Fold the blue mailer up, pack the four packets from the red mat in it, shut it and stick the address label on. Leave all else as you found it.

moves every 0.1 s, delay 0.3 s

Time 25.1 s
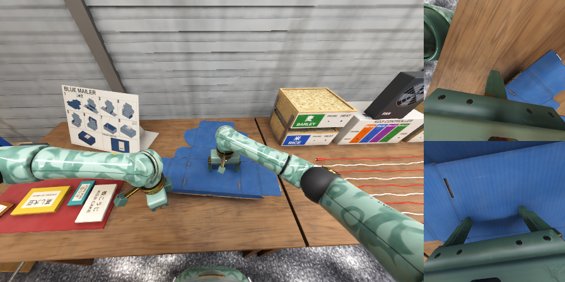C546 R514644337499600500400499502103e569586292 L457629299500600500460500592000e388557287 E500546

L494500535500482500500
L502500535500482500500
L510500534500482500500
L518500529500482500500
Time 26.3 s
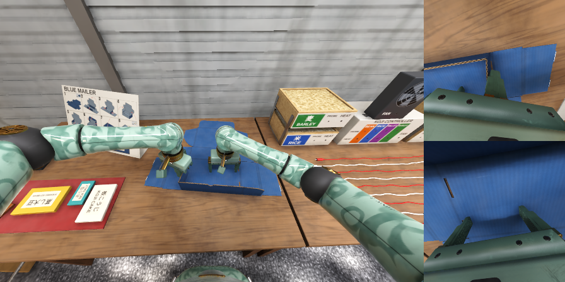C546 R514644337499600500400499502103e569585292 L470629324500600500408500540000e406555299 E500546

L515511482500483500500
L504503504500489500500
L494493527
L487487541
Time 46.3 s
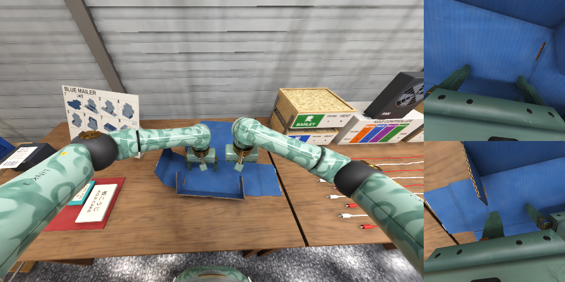C546 R530627334499600500400499508000e587577292 L488642341500600501400500508104e431565304 E500546

R541502533
R538510531
R535519529
R526533523
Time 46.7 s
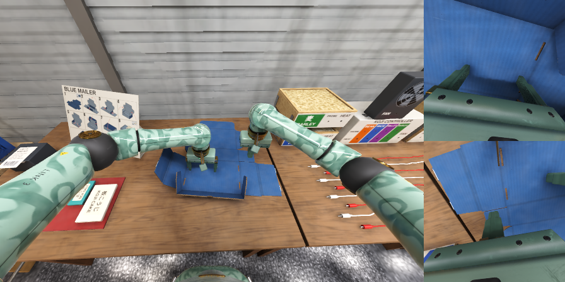C546 R547627348499600500400499508000e590575292 L488642341500600501400500508104e431565303 E500546

R516542516
R507537509
R501525504
R498512501
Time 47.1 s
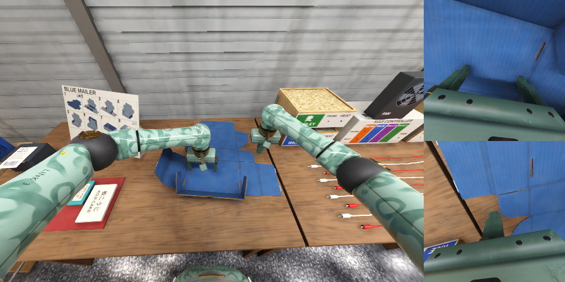C546 R559639357499600500400499509000e586577292 L488642341500600501400500508104e431565303 E500546

R499505500
hold
R499504500499500500500
hold
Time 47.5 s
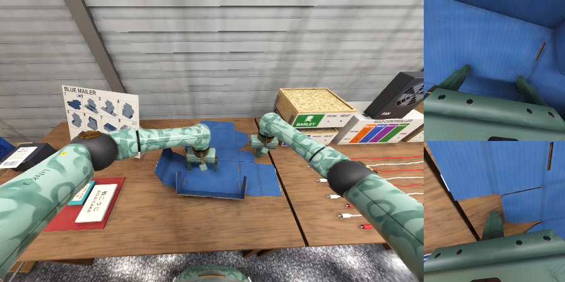C546 R559645358500600501400500509000e584579292 L488642341500600501400500508104e431565304 E500546

hold
R491502501
R483500501
R485500502
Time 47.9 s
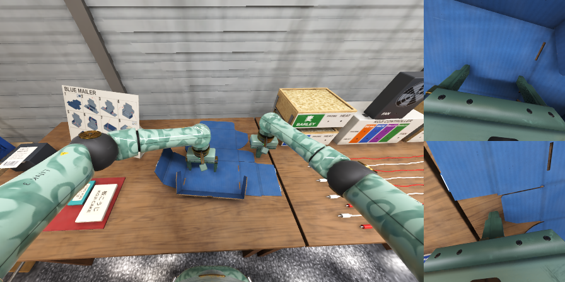C546 R559645358500600500400500509000e584579293 L488642341500600501400500508104e431565304 E500546

R493500501
hold
R494500501 L499511499
hold
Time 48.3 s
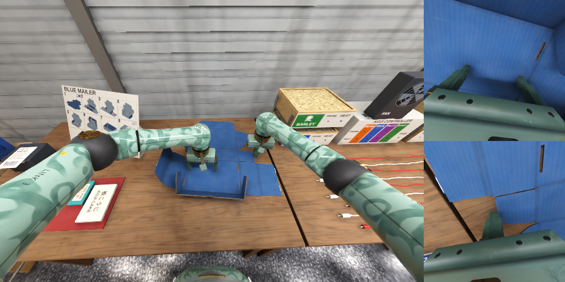C546 R556645358501600500400501509000e581579293 L488642341500600501400500508103e430565304 E500546

hold
R496502501
R497503501
R497500501
R496495501
R494488501
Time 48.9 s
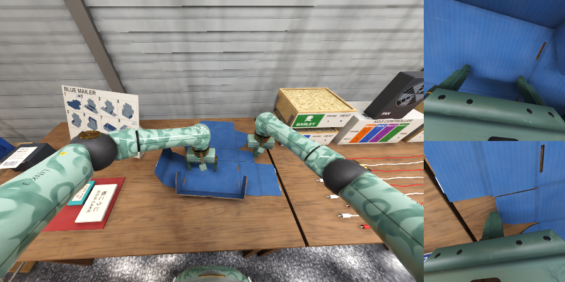C546 R556645359501600500400501509000e581579293 L488642341500600501400500508103e431565304 E500546

R493484501
R491482501
R490482501
R488483501
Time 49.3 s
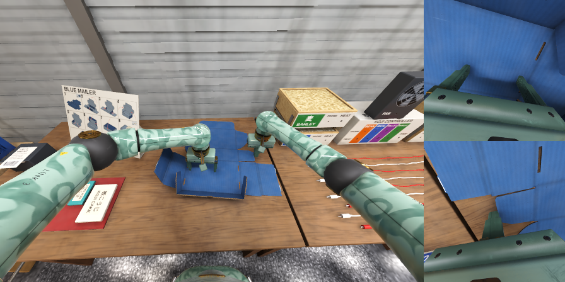C546 R556641358501600500400501509000e583578294 L488642341500600501400500508103e430565303 E500546

R489486501
R501497500
R515511499
R515527500
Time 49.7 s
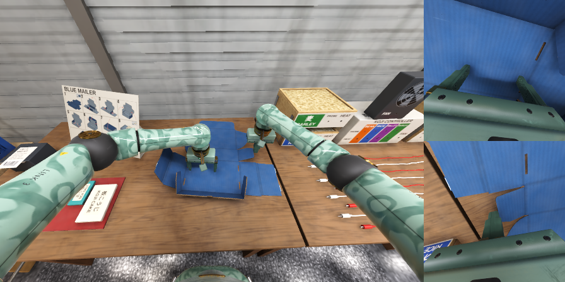C546 R553634359500600500400500509000e583575295 L488642341500600501400500508103e431565303 E500546

R505535501
R496526501
R494508502
R494494501
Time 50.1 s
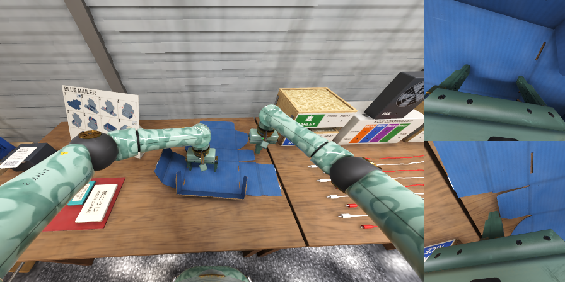C546 R557640358499600500400499509000e583579293 L488642341500600501400500508103e430565303 E500546

R494487501
R492483501
R490480501
R487480502
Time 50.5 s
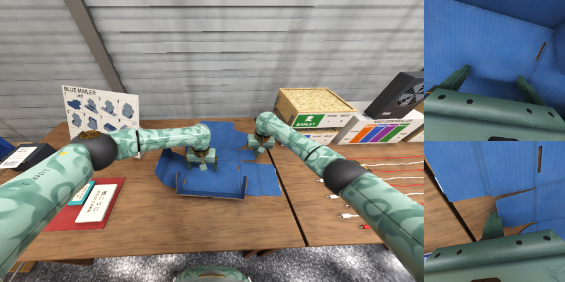C546 R555643358500600500400500509000e582579293 L488642341500600501400500508103e431565303 E500546

R484482502
R481484502
R479487502
R475493503500500500500
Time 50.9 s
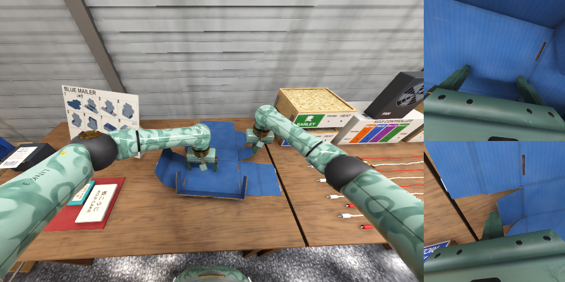C546 R551635359500600500400500509000e581576295 L488642341500600501400500508103e431565303 E500546

R470499504
R463506504
R458514504
R463526504
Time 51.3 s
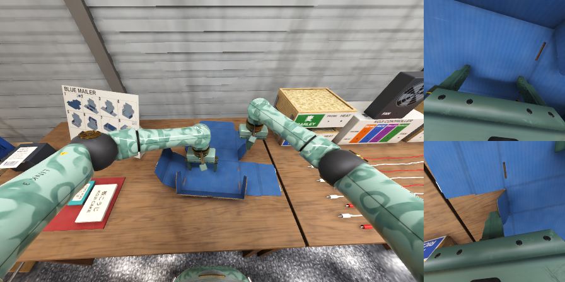C546 R541630360500600500400500508000e574574298 L488642341500600501400500508103e431565304 E500546

R473530503
R492506501
R509476500
R530466498
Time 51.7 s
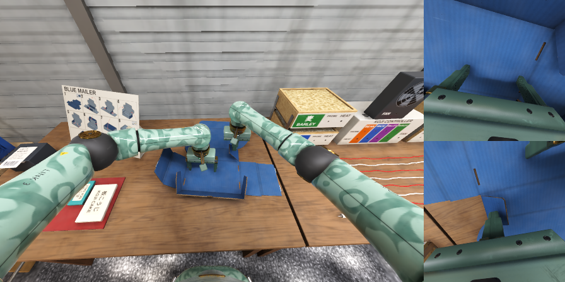C546 R525638361500600499400500509000e558574299 L488642341500600501400500508103e431565303 E500546

R544470495
R551476491500500500500
R552482486e554497487
R551493477
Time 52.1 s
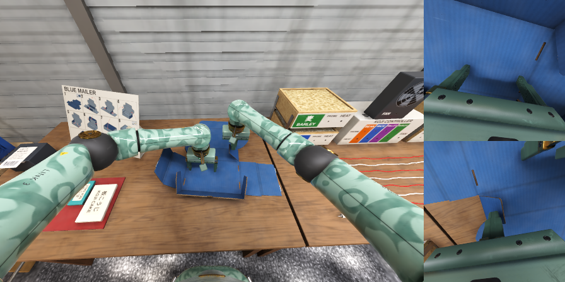C546 R532629360500600500400500508000e571574299 L488642341500600501400500508103e431565303 E500546

R550503469
R547510465
R545514464
R542519464
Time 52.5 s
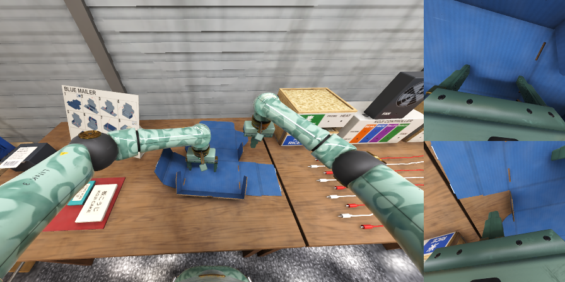C546 R552623352500600501400500508000e594574291 L488642341500600501400500508103e431565303 E500546

R539524465
R530535471498500501500
R519542480
R508536490
